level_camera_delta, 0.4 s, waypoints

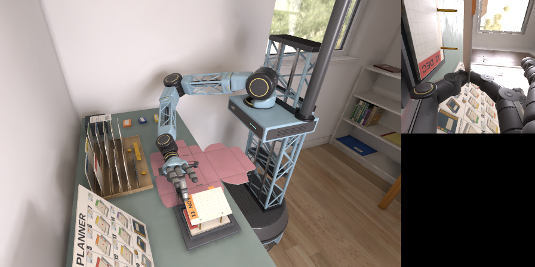R -36 615 522, 34 12 -93, 3 -99 -12, 0, tips 0 -10 175, 30 96 176, 0 9 177, -30 95 176. Base. Camera 717, 2 55 84, 100 -3 0

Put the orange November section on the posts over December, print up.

R500506501499499499500t500518491i500500500m500471484r500500500
